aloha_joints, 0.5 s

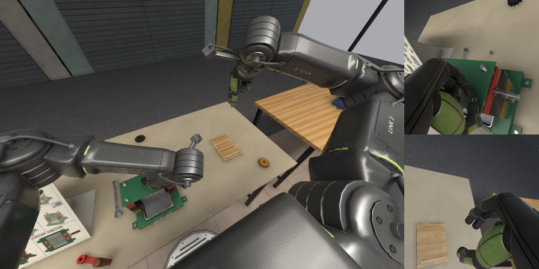R joints 115 71 -88 125 -107 104 -97, 414 -335 1155, 1 1 -100, 82 -57 0, 38, tips 15 21 124, 23 74 125, 6 73 125, -10 40 66, -21 39 59. L joints 91 -4 -102 113 -106 113 -20, 330 -26 957, 0 0 -100, -72 -69 0, 2, tips 17 -34 106, 18 -58 108, 6 -44 64, -10 -42 57, -22 -41 52. Torso joints 453. Base. Head -28 47. Camera 92 -41 1422, 60 -32 -73, -47 -88 0
[1.588, -0.063, -1.780, 1.977, -1.857, 1.977, -0.351, 0.02, 0.017, -0.034, 0.106, 0.018, -0.058, 0.108, 0.006, -0.044, 0.064, -0.010, -0.042, 0.057, -0.022, -0.041, 0.052, 2.011, 1.238, -1.540, 2.189, -1.859, 1.806, -1.699, 0.40, 0.015, 0.021, 0.124, 0.023, 0.074, 0.125, 0.006, 0.073, 0.125, -0.010, 0.040, 0.066, -0.021, 0.039, 0.059, 0.453, 0.000, 0.000, 0.000, -0.488, 0.820]

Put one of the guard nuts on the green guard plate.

[1.727, 0.250, -1.943, 2.310, -2.340, 1.351, -1.264, 0.00, 0.018, -0.036, 0.104, 0.019, -0.053, 0.105, 0.006, -0.044, 0.064, -0.010, -0.042, 0.057, -0.021, -0.041, 0.052, 2.010, 1.240, -1.540, 2.188, -1.860, 1.805, -1.701, 0.39, 0.015, 0.021, 0.124, 0.023, 0.074, 0.125, 0.006, 0.074, 0.125, -0.010, 0.040, 0.066, -0.021, 0.040, 0.059, 0.454, 0.000, 0.000, 0.000, -0.488, 0.820]
